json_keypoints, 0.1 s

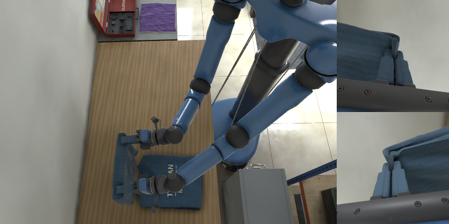R 742 -132 383, 73 -63 -28, -20 19 -96, 7. L 881 19 381, 79 -57 -21, 15 -14 98, 7. Base. Camera 802 272 1499, -24 -31 -92, -75 66 -3
{"right": {"points": [654.4, -57.2, 416.1, 744.4, -135.0, 396.0, 739.0, -129.9, 370.1]}, "left": {"points": [786.1, 87.5, 406.4, 883.1, 16.6, 394.5, 879.0, 20.5, 368.2]}, "base": [0.0, 0.0, 0.000]}

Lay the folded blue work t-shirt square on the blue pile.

{"right": {"points": [654.6, -57.1, 390.2, 744.7, -134.9, 370.0, 739.6, -130.1, 345.2]}, "left": {"points": [786.4, 87.6, 380.4, 883.4, 16.7, 368.6, 879.5, 20.4, 343.0]}}
